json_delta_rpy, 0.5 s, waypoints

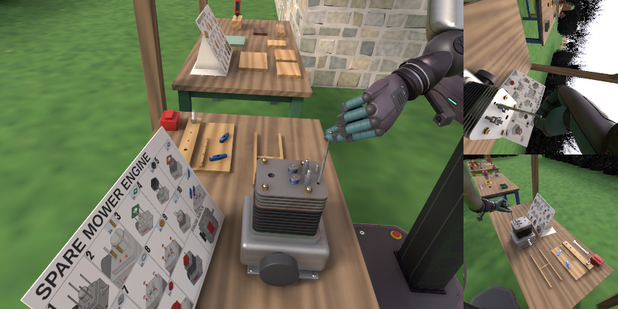R 488 301 335, 78 -21 -58, 27 96 2, 0, tips 15 38 124, 16 56 125, 7 44 69, -10 41 61, -22 40 55. Base. Camera 649 786 628, 4 -81 -59, -100 -6 3

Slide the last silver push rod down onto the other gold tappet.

{"arm": {"position": {"x": -0.8, "y": -0.2, "z": -9.2}, "rotation": {"roll": 0.4, "pitch": -0.5, "yaw": 0.0}, "thumb": {"thumb_x": 0.2, "thumb_y": 3.5, "thumb_z": -0.9}, "index": {"index_x": 0.5, "index_y": -2.2, "index_z": -0.7}, "middle": {"middle_x": 0.0, "middle_y": -0.1, "middle_z": -0.2}, "ring": {"ring_x": -0.1, "ring_y": 0.1, "ring_z": -0.1}, "little": {"little_x": 0.3, "little_y": 0.0, "little_z": -0.1}}, "base": {"forward": 0.2, "left": 0.0, "turn_left": 0.0}}
